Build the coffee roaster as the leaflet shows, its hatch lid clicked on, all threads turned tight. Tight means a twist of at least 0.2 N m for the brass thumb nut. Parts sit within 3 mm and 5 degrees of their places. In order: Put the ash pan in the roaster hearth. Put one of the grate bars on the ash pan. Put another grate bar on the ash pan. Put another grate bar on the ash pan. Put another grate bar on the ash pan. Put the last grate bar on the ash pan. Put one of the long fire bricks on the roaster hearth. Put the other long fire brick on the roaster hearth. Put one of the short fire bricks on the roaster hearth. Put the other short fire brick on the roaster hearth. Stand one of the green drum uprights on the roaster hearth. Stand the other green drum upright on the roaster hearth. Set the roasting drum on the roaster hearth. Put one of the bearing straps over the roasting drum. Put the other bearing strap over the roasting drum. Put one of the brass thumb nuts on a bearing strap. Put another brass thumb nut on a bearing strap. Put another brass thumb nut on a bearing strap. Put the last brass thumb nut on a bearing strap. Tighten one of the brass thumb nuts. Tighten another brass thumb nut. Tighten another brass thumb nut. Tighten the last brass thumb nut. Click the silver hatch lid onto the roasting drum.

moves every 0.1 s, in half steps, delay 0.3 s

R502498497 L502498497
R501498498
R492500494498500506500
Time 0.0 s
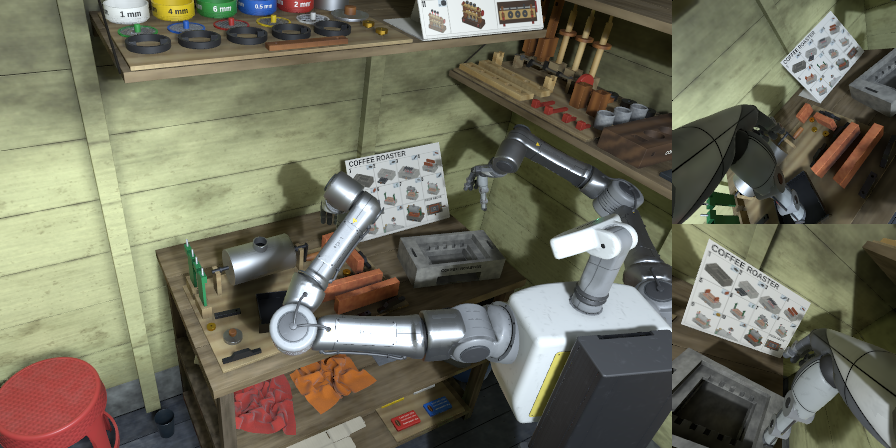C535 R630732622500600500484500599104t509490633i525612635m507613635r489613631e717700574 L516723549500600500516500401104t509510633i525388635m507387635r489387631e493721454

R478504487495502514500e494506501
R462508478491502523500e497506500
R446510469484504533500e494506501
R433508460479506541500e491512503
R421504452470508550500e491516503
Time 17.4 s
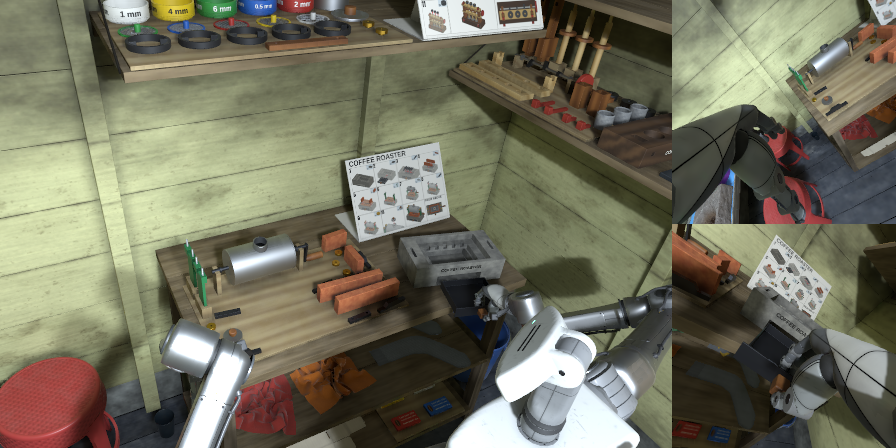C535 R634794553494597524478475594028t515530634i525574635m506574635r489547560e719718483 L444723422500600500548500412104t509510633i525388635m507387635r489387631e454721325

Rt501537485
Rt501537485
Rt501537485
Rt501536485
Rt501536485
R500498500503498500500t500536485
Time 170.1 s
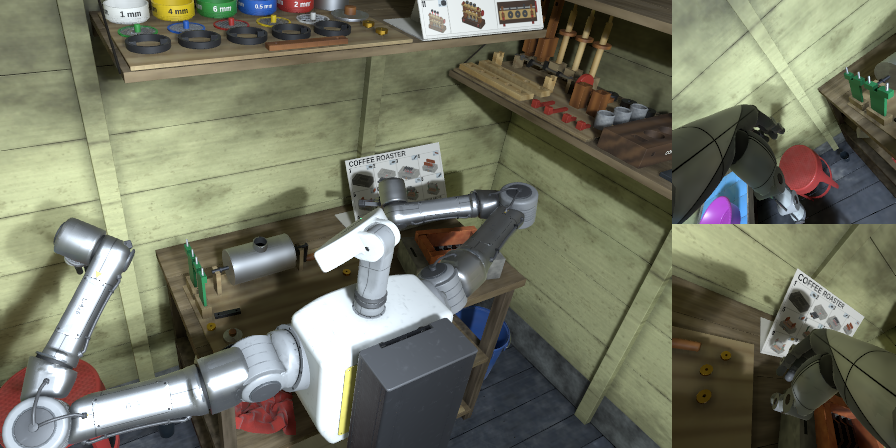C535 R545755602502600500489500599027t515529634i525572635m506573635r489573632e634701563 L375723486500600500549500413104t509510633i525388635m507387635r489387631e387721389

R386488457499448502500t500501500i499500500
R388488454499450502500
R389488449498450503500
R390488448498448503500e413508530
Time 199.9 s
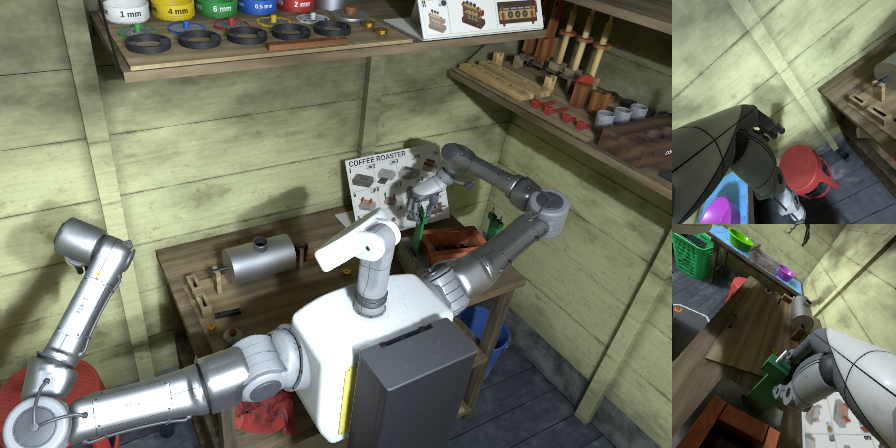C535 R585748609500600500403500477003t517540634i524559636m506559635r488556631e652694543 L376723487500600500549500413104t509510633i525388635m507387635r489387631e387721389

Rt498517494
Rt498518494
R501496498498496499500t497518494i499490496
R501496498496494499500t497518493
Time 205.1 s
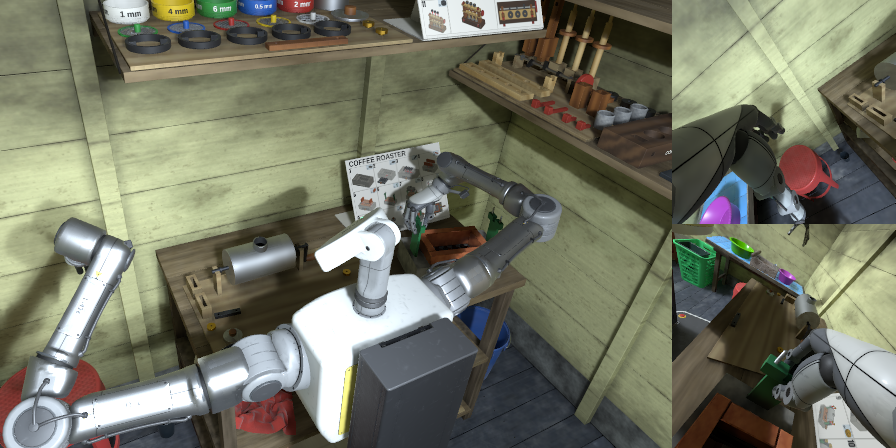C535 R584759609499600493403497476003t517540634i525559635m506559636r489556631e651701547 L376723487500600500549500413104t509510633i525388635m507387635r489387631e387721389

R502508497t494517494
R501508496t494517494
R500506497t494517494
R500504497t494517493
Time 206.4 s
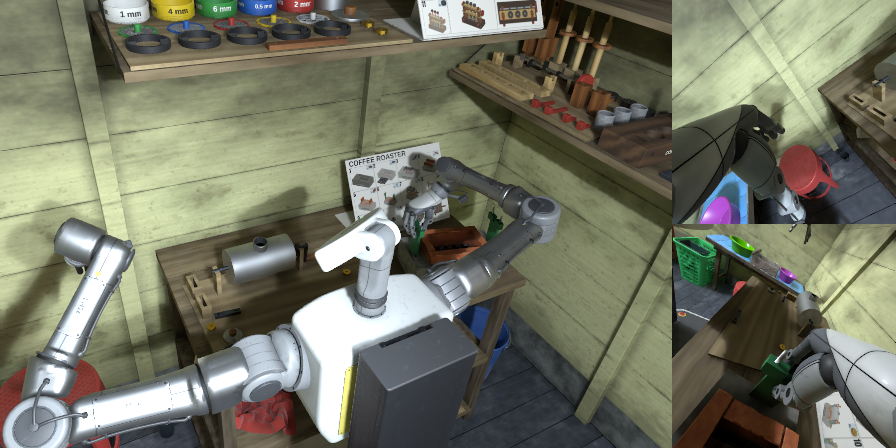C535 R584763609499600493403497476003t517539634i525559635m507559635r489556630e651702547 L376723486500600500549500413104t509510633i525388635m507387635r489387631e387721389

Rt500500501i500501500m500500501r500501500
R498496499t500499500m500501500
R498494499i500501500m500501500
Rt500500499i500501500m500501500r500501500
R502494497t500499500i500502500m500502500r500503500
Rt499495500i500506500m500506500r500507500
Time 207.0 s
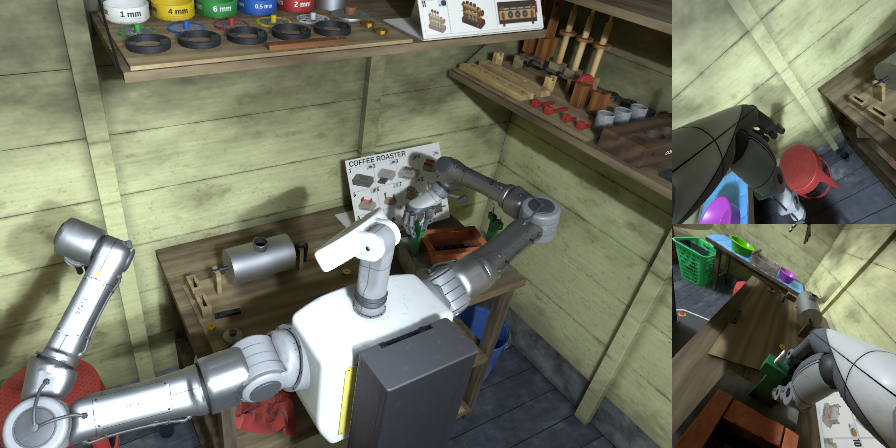C535 R584763609499600493403497476007t516537634i525560636m507560636r489557631e651702547 L376723486500600500549500413104t509510633i525388635m507387635r489387631e387721389

R501494498t499491500i500510500m500510499r500513501
R501480498t498489500i500512500m500512500r500513501
R501460498t499493500m500509500r500511501
R501440498r500506500
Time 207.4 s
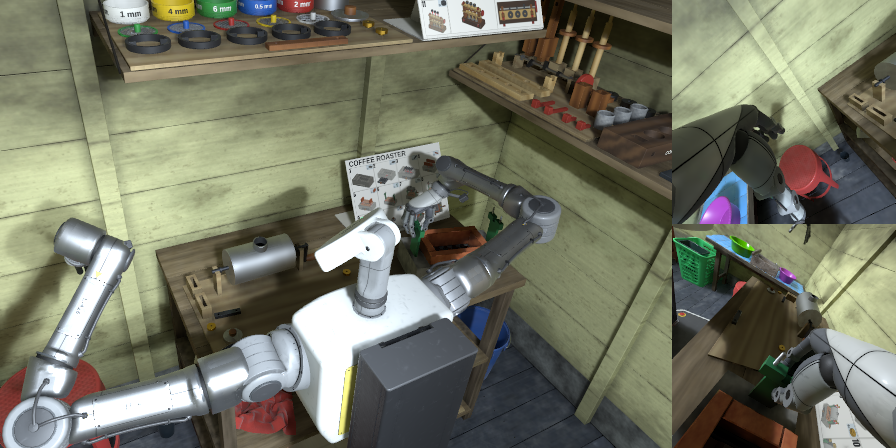C535 R584762609499600493403497476013t516535634i525564636m507564636r489562630e651702547 L376723486500600500549500413104t509510633i525388635m507387635r489387631e387721389

R501430498
R501432496
R501442496t500501500
R501462498
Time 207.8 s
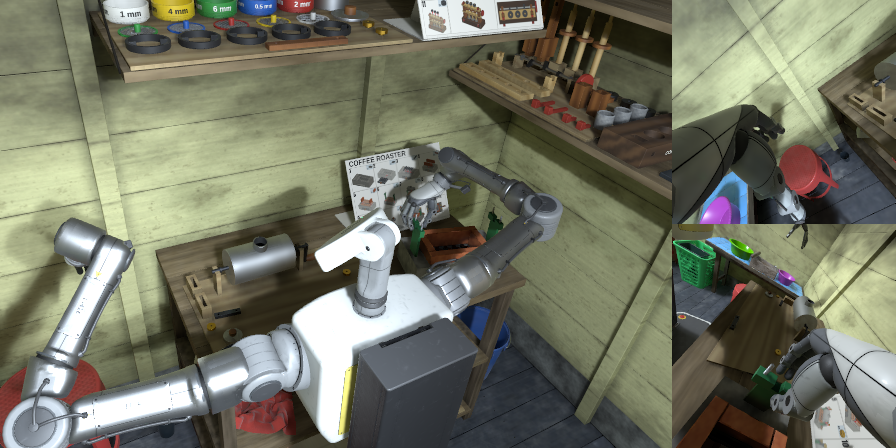C535 R584750609499600494403497476032t515526634i525574636m507575636r488575631e651699547 L376723486500600500549500413104t509510633i525388635m507387635r489387631e387721389

hold
hold
hold
hold
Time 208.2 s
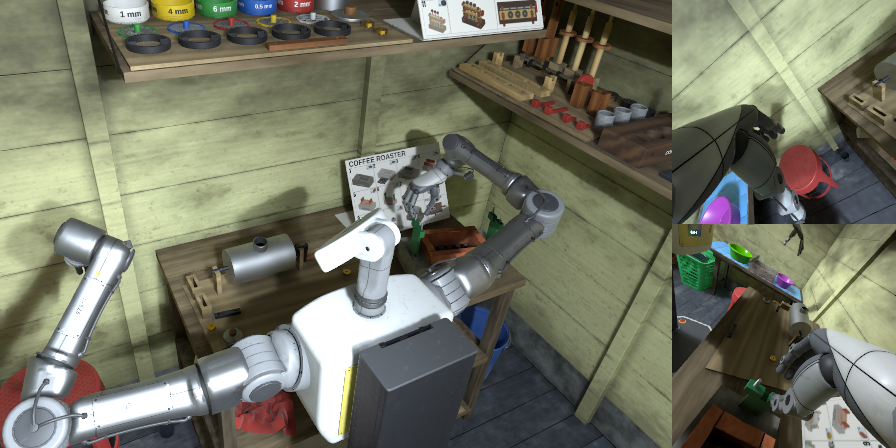C535 R584742609499600494403497476031t515527634i525574636m507575636r488575631e650697546 L376723486500600500549500413104t509510633i525388635m507387635r489387631e387721389

hold
hold
hold
hold
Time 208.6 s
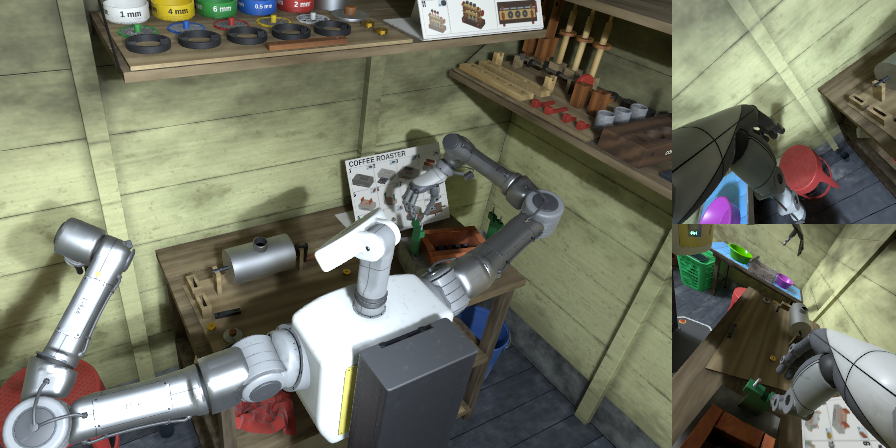C535 R584742609499600493403497476031t515527634i525574636m507575636r488575631e650697547 L376723486500600500549500413104t509510633i525388635m507387635r489387631e387721389

Rt499495501i500507501m500503500r500498499
Rt497483502i501519502m500513501r500485491
Rt495472501i501527501m500526501r500469470
Rt495469498i500526499m500531500r500472454
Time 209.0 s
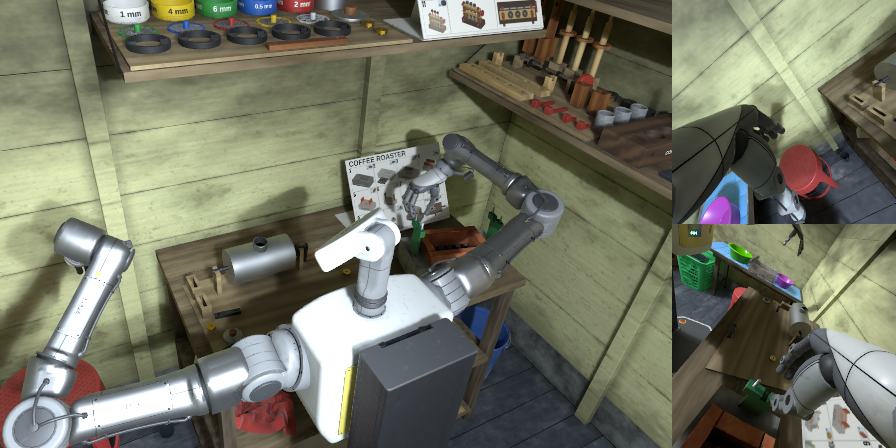C535 R584742609499600493403497476033t515526634i525576636m507575636r488575631e650697547 L376723486500600500549500413104t509510633i525388635m507387635r489387631e387721389

Rt497478497i500520497m500525498r501485453
Ri500511498m500514498r501497473
Rr501501488
Rr500501495
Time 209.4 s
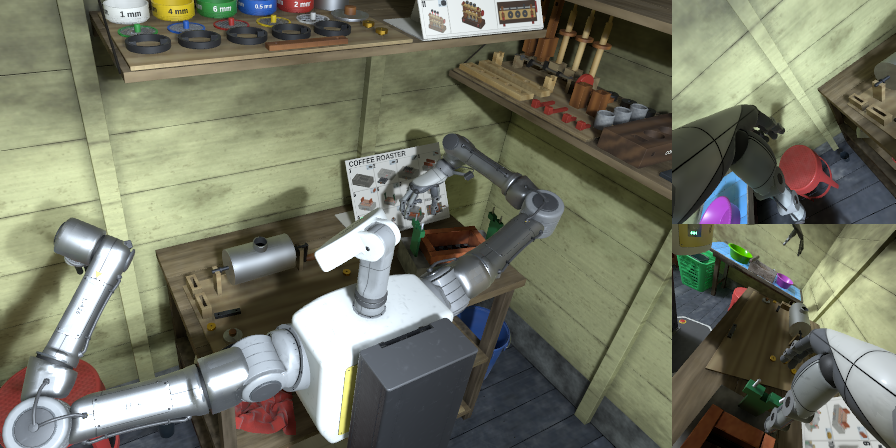C535 R584742609499600493403497476091t510497635i526604637m507604637r488543593e650697547 L376723486500600500549500413104t509510633i525388635m507387635r489387631e387721389

hold
R497498498t500503500i500499500m500498500r500500498
R477488494500498500500t501507500i500495500m500494500
R450480487502496501500t501509500i500492500m500491500
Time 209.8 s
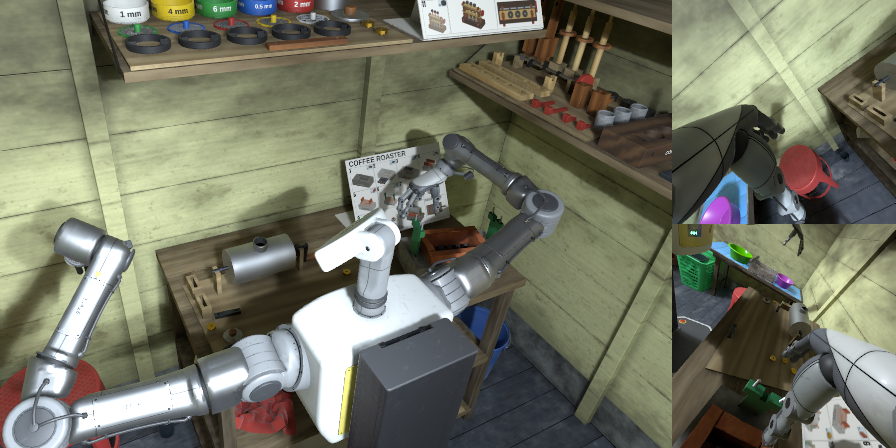C535 R584742609499600493403497476104t509490633i526612635m507613635r489544572e650697547 L376723486500600500549500413104t509510633i525388635m507387635r489387631e387721389

R419486480502494501500t502510500i500491500m500489500
R395498476502494501500t502510500i500490500m500489500
R383504475503494500500t502511500i500490500m500489500e460530547
R380506472503494500500t501506500i500489500m500489500e448526554
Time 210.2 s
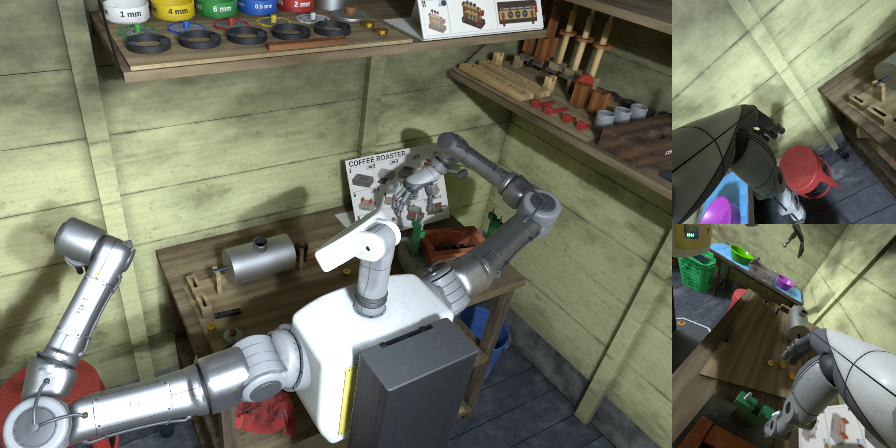C535 R574740607499600494404497473088t510500633i526603635m507604635r489544571e647700550 L376723486500600500549500413104t509510633i525388635m507387635r489387631e387721389

R383508472502492501500t501506500i500495500m500495500
R382508474502492501500t500501500i500499500m500500501
R382508474503494502500t500507500i500498500m500498500r500500499
R383508472503494502500t500502501i500498500m500498500r500499500
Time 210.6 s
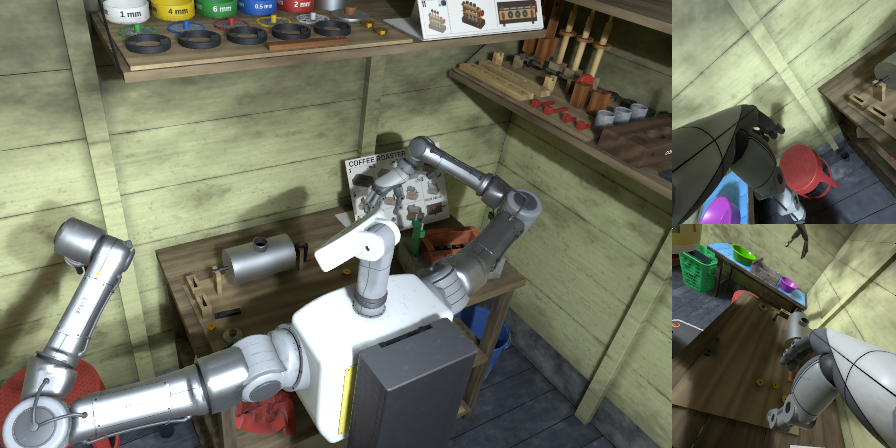C535 R551741602500600495405499469067t512509633i526592635m507592635r489544571e640704558 L376724487500600500549500413104t509510633i525388635m507387635r489387631e387721390

R385508473502492501500t500505500r500500499e415520548
R383510475502492501500t500499500i500499500r500500501
R383510475503494502500t500499500
R382510474503494502500
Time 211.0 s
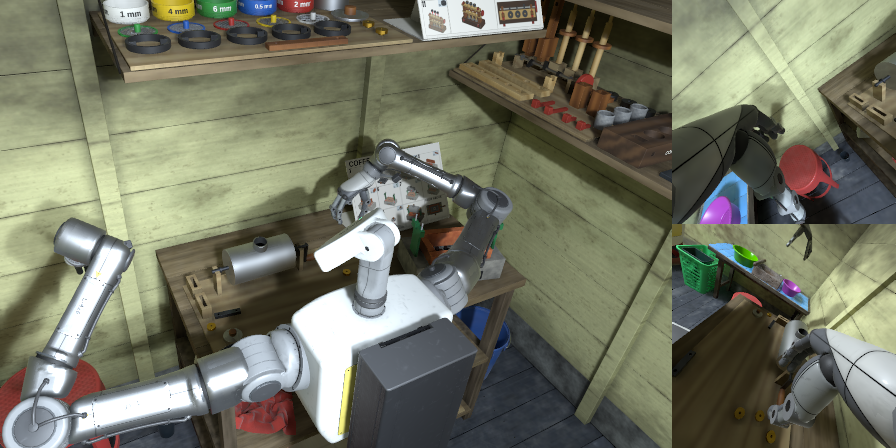C535 R522743596501600496407499463060t512513634i526590635m507590635r489543571e620712573 L375723486500600500549500413104t509510633i525388635m507387635r489387631e387721389

R383508475503492502500
R383508475503492502500
R383508475503494502500e394506516
R386510474503494502500
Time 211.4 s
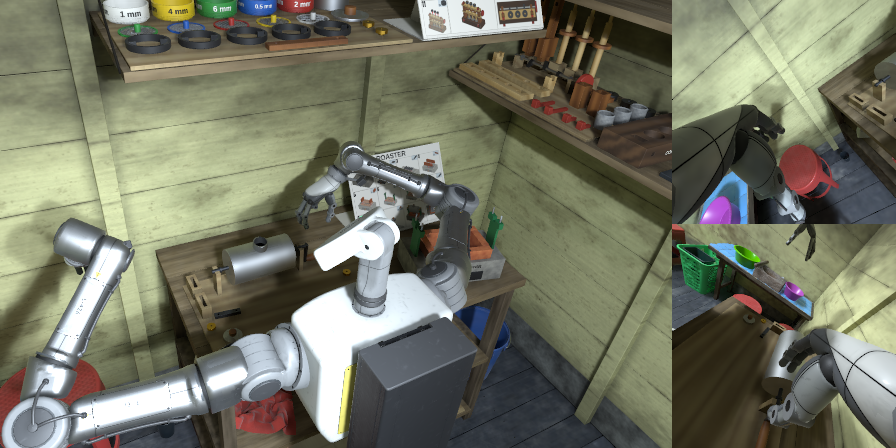C535 R496746591501600498409500458061t512512634i526590635m507590635r489543572e598716581 L375723486500600500549500413104t509510633i525388635m507387635r489387631e387721389

R392512476502494501500
R404514480502494501500
R430522485503496502500
R455524491502498504500
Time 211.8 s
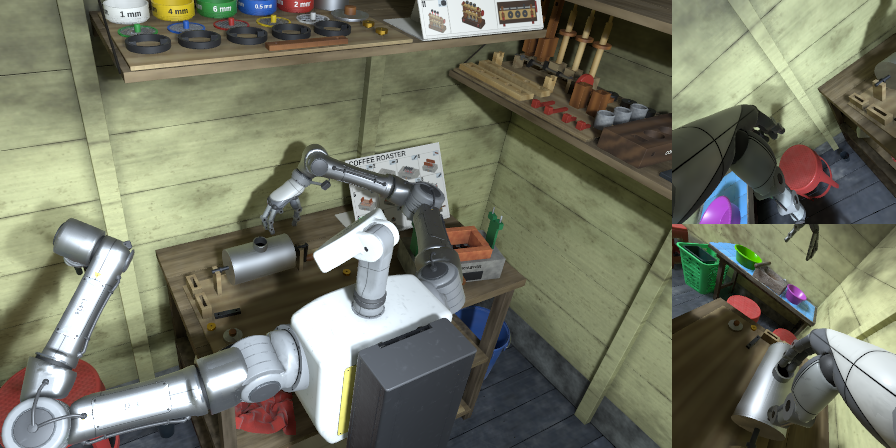C535 R473747586501600499411500454061t512512634i526590635m507590635r489543572e580717583 L375724486500600500549500413104t509510633i525388635m507387635r489387631e387721389

R482516497
hold
R504500501
hold
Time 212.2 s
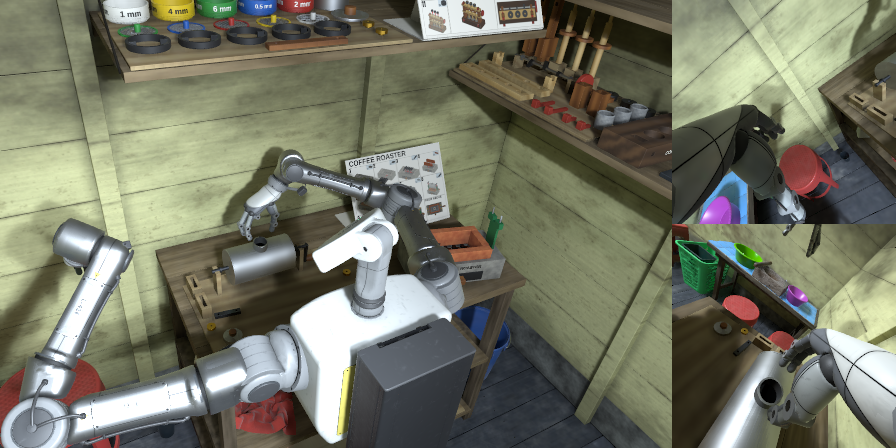C535 R459752584500600500413500451061t512512634i526590635m507590635r489543572e563720582 L375724486500600500549500413104t509510633i525388635m507387635r489387631e387721389

hold
hold
R504498501
hold
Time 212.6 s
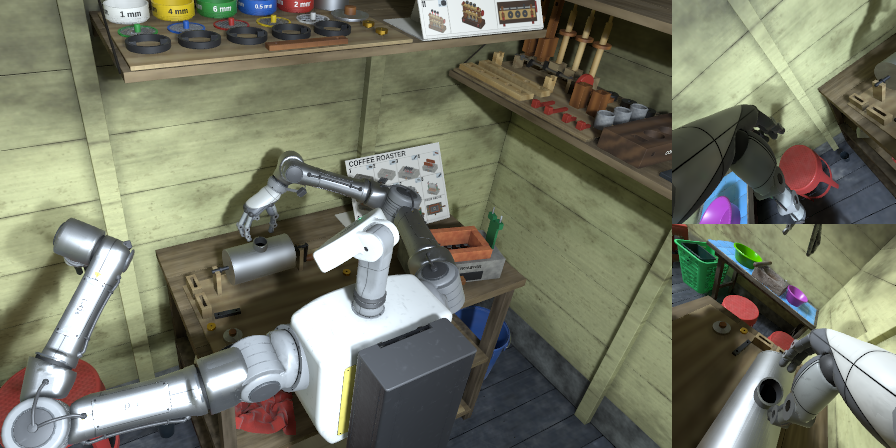C535 R459752584500600500413500451061t512512634i526590635m507590635r489543572e563720582 L375724486500600500549500413104t509510633i525388635m507387635r489387631e387721389

R504498501
hold
hold
hold
R503512500
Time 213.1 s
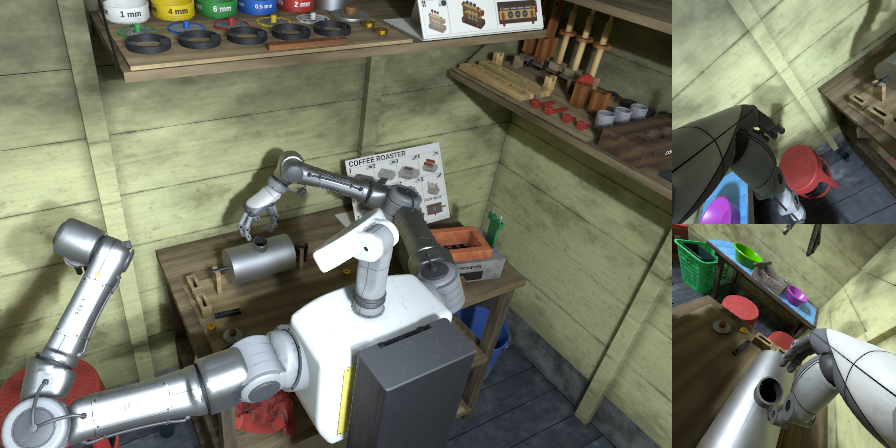C535 R459752584500600500413500451061t512512634i526590635m507590635r489543572e564720582 L375723486500600500549500413104t509510633i525388635m507387635r489387631e387721389

R503526500
R501534498
R501532498
R503526500
R504516498e496504499
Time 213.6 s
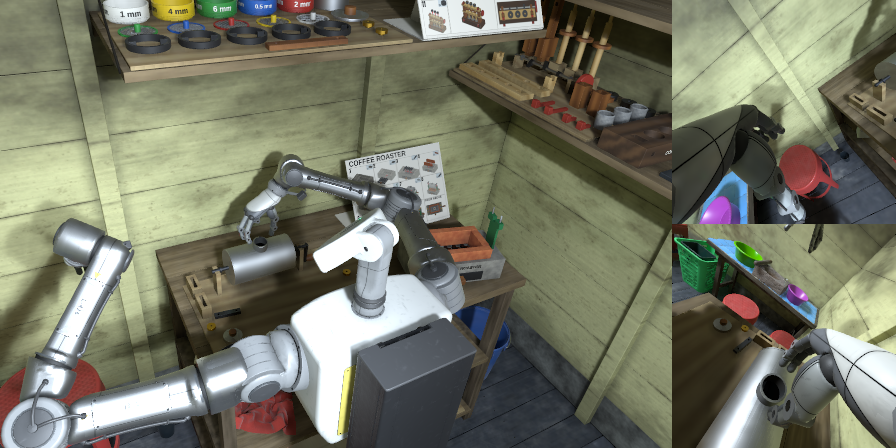C535 R459757584500600500413500451061t512512634i526590635m507590635r489543572e564723582 L375723486500600500549500413104t509510633i525388635m507387635r489387631e387721389

R504506498
hold
hold
hold
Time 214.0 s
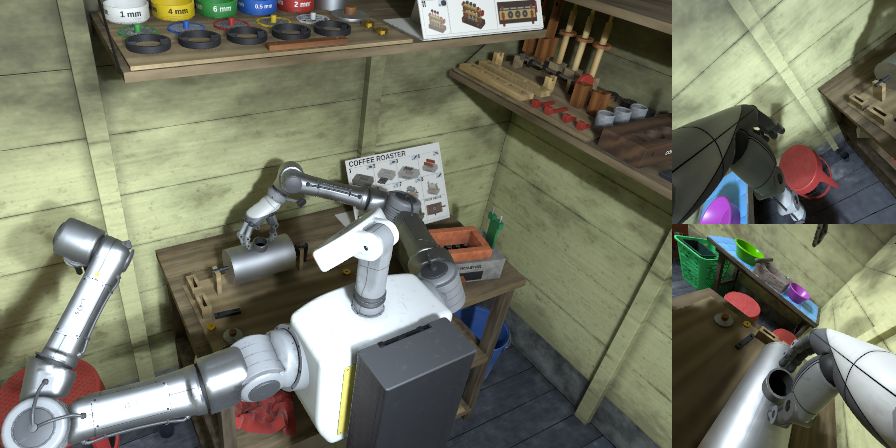C535 R459761584500600500413500451061t512512634i526590635m507590635r489543572e564724582 L375723486500600500549500413104t509510633i525388635m507387635r489387631e387721389

Rt501503500i500496500m500496500
Rt501505500i500495500m500495500
Ri500495500m500495500
Rt501504500i500495500m500495500
Rt501504500i500495500m500495500
Ri500495500m500495500
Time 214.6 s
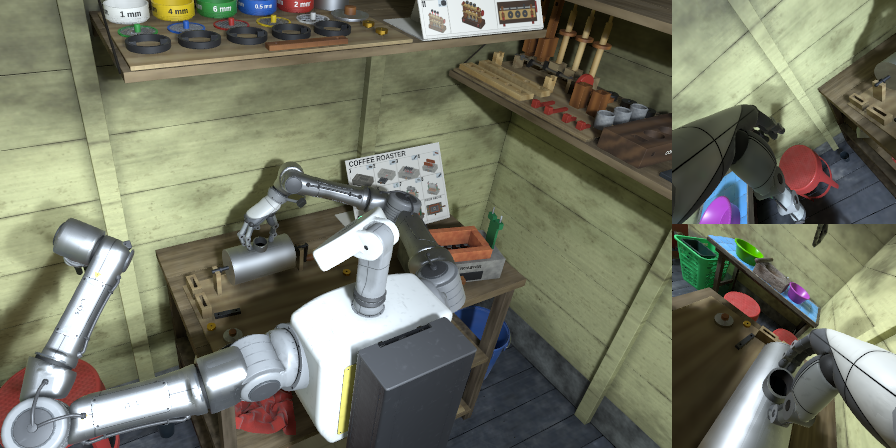C535 R459762584500600500413500451054t513516634i526586635m507586635r489543572e565724582 L375724486500600500549500413104t509510633i525388635m507387635r489387631e387721389

Rt501504500i500495500m500495500
Rt501504500i500495500m500495500
Ri500500499m500495500
Rt500507499i500497499m500497499r500500499
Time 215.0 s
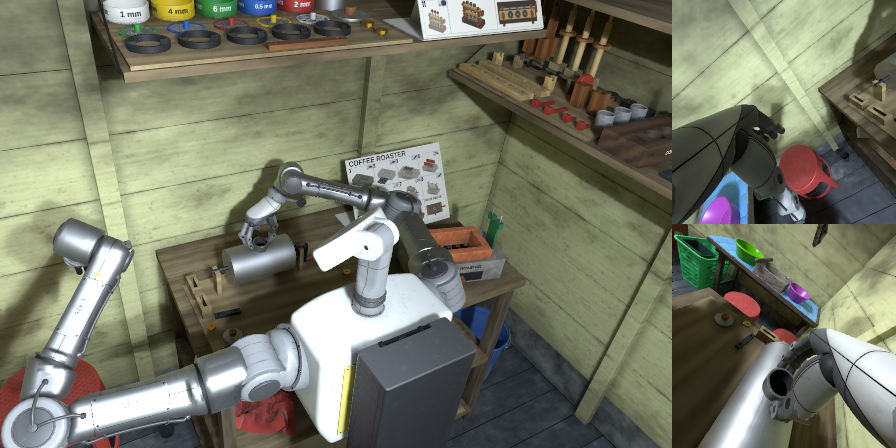C535 R459762584500600500413500451045t513520634i526581635m507581635r489543572e565724582 L375723486500600500549500413104t509510633i525388635m507387635r489387631e387721389

Rt502522495i499489498m500491496r500500497
Rt503535489i498482496m499484493
R502498501t504538487i498481495m499482493r500500497
R498498506t504539486i497479494m499481493r500500497
R497496508t504538487r500500497
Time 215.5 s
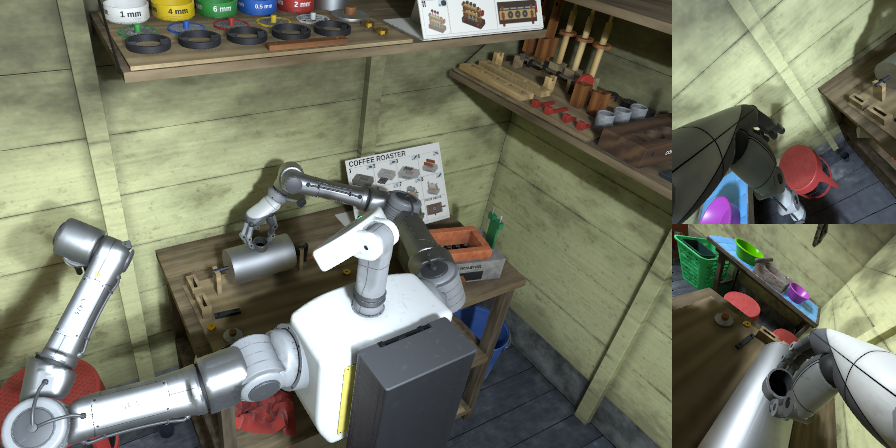C535 R459762584500600500413500451039t514523634i526578635m507577635r489543570e565724582 L375724486500600500549500413104t509510633i525388635m507387635r489387631e387721389

R496496509t504538487r500500497
R497484508t504538486r500500497
R499462504t504538486r500501497
R502432501t504539486i498480495r500501497
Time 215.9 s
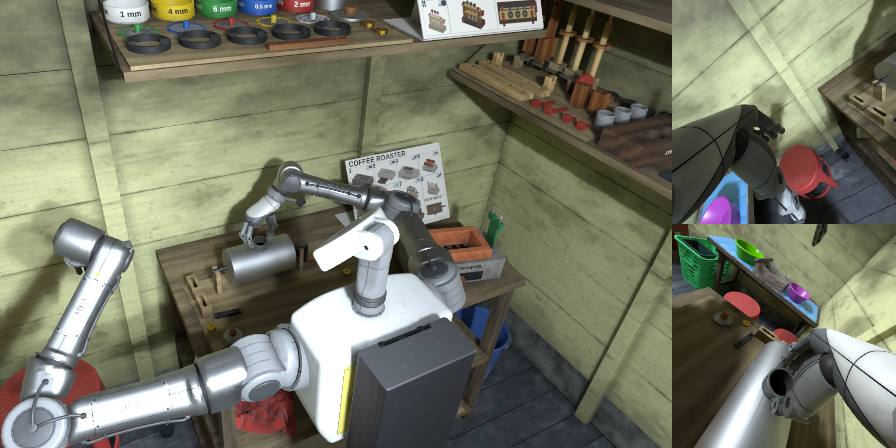C535 R458761585500600500413500451037t514523634i526577635m506576635r489543566e563724581 L375723486500600500549500413104t509510633i525388635m507387635r489387631e387721389

R504404498t504539486r500501497
R512388496t504539486r500501498
R528394502501500498500t504539486
R551414511501502498500t503539486i497479494r500502499e525450503
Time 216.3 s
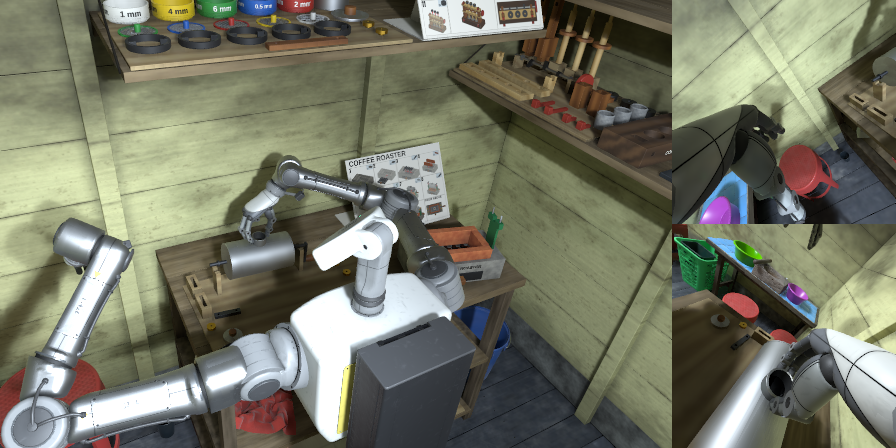C535 R457753587500600499413499451037t514523634i526577635m506575635r489544563e562718582 L375724487500600500549500413104t509510633i525388635m507387635r489387631e387721389

R577440519501504498500t503538486e555464505
R593456524501506498500t503538486e570476505
R599462525500506497500t503539486m500483494
R600466524500506497500t503539486
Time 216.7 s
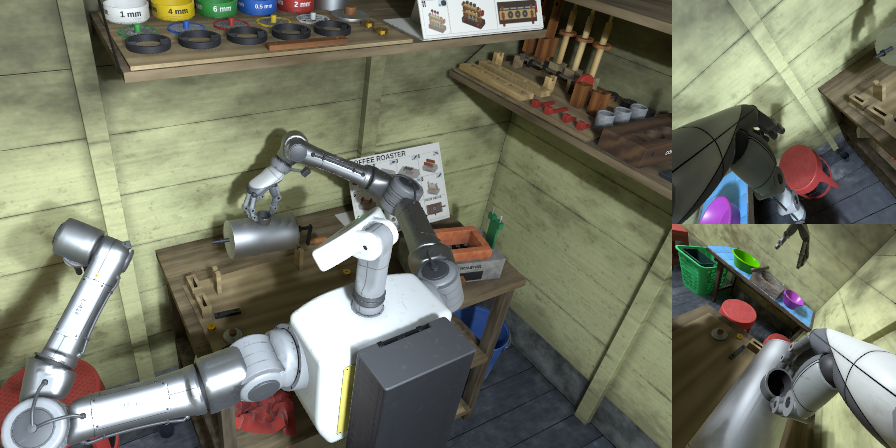C535 R465734588500600500412500452037t514523634i526577635m506575635r489546561e569709583 L375724486500600500549500413104t509510633i525388635m507387635r489387631e387721389

R598468524500506497500t503539486
R598466527501506498500t503538486
R599466525501506498500t503538486
R600466524500506497500t503539486e570484483
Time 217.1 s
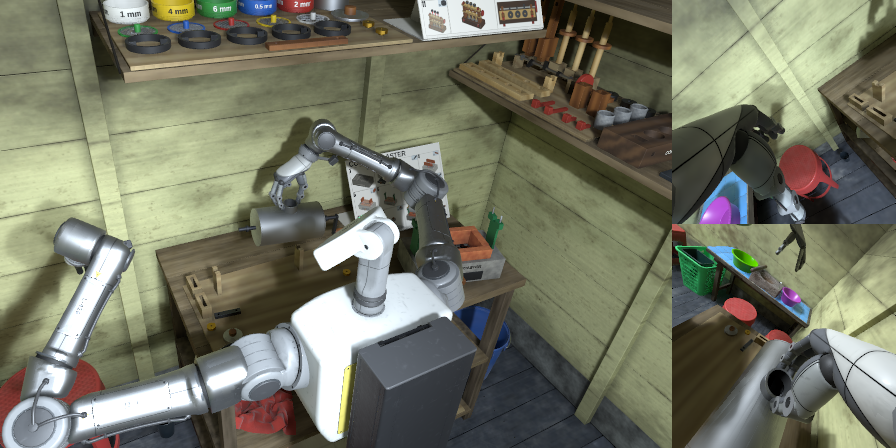C535 R486728594500600500410500456037t514523634i527577635m507575635r489547560e587706582 L375723486500600500549500413104t509510633i525388635m507387635r489387631e387721389

R599466525500506497500t503539486e564480481
R599466525501504496500t503539486e562478477
R599466525502504497500t503539486
R598466524500506497500t503539486
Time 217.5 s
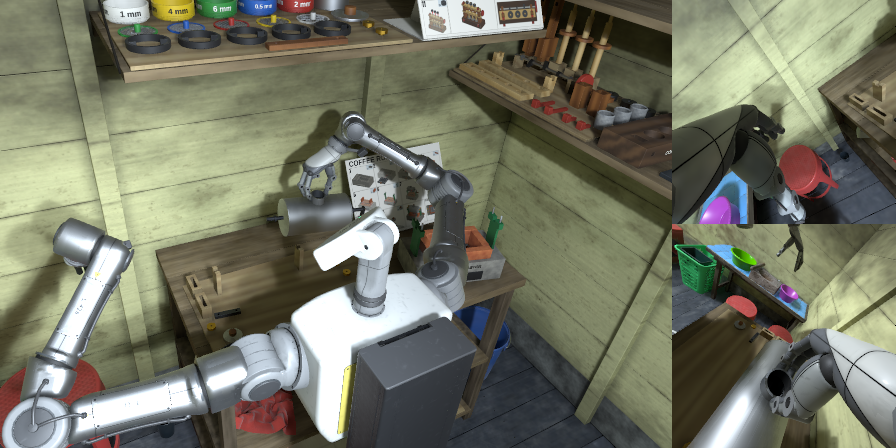C535 R507722600501600500408501460037t514523634i527577635m507575635r489547560e604703579 L375723487500600500549500413104t509510633i525388635m507387635r489387631e387721389

R598466524500506497500t503539486
R599466525501506498500t503539486
R599466525501506496500t503539486
R598466524501506496500t503539486
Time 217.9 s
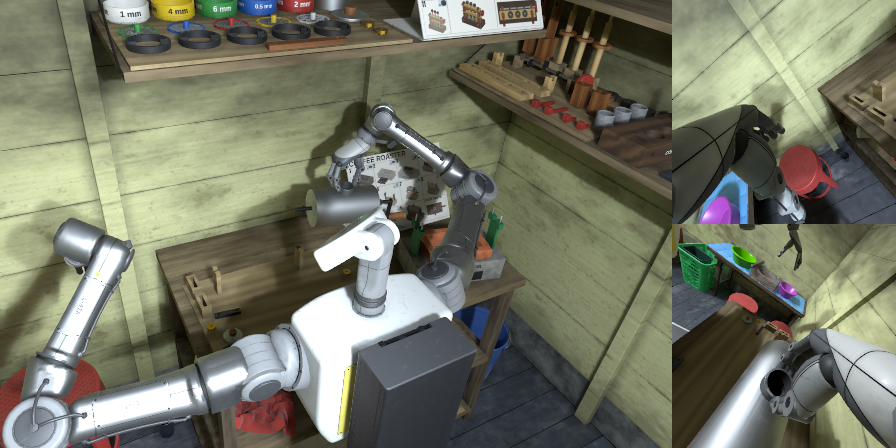C535 R528716605502600501407502464037t514523634i527577635m507575635r489547560e617700573 L375723487500600500549500413104t509510633i525388635m507387635r489387631e387721389

R596466523500506497500t503539486e536482474
R596466523501506498500t503539486e532482476
R598466524502506497500t503539486e524484480
R598466524501506496500t503539486e516484484
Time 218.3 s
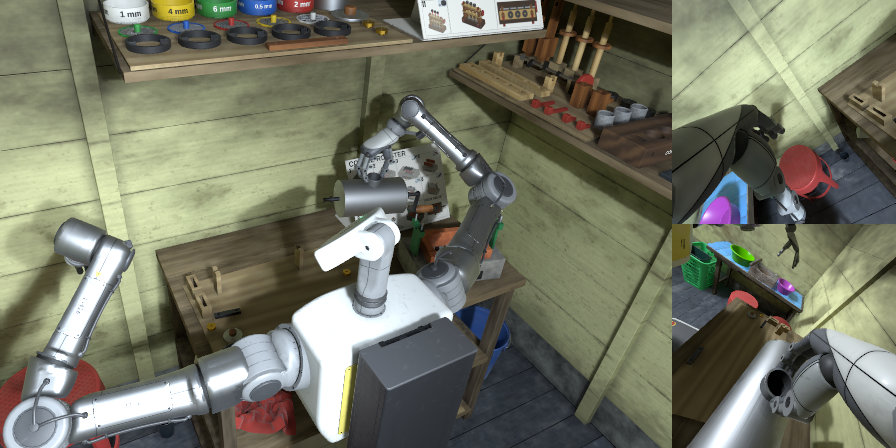C535 R549710611502600501405503468037t514523634i527577635m507575635r489547560e627696567 L376723487500600500549500413104t509510633i525388635m507387635r489387631e387721389

R593466524501504496500t503539486e509486487
R587470522501504496500t503539486e503488492
R579476519501504496500t503539486e501492496
R566486514502504497500t503539486e502494497
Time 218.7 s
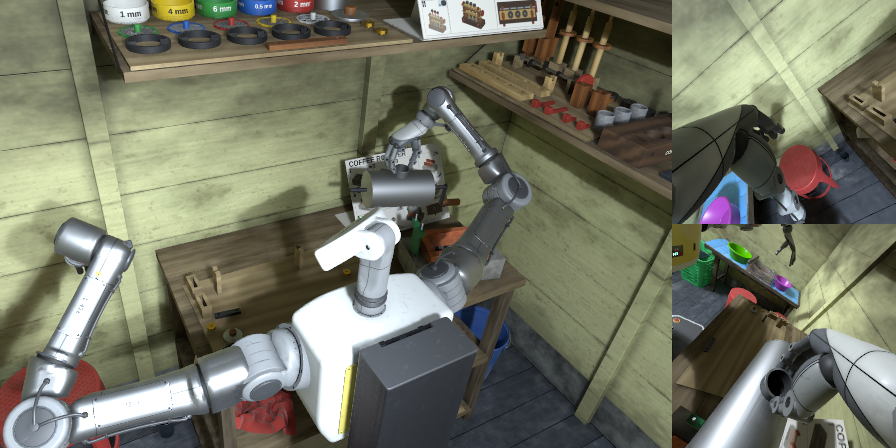C535 R568705616503600501404503472037t514523634i527577635m507575635r489547560e632694563 L376723487500600500549500413104t509510633i525388635m507387635r489387631e387721389

R548498509501504498500t503539486e503498495
R528502505t503539486
Rt503539486
Rt503539486
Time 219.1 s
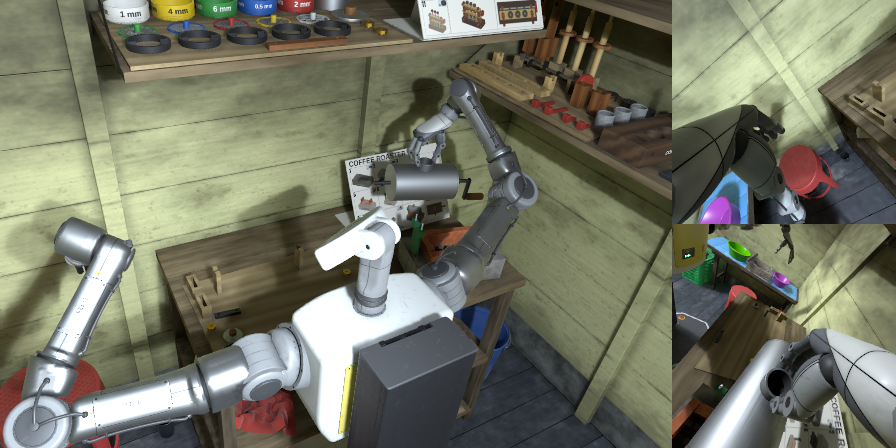C535 R585702621504600501403504475037t514523634i527577635m507575635r489547560e635692560 L376723487500600500549500413104t509510633i525388635m507387635r489387631e387721389

Rt503539486
R499492494502500497500t503539486
Rt503539486
Rt503539486
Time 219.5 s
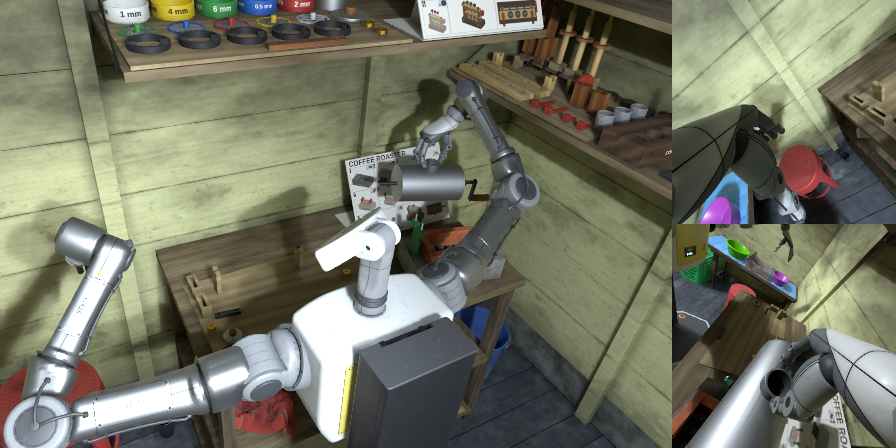C535 R589703623504600501403504476037t514523634i527577635m507575635r489547560e635692560 L376723487500600500549500413104t509510633i525388635m507387635r489387631e387721389

Rt503539486
Rt503539486
R496488492t503539486
Rt503539486
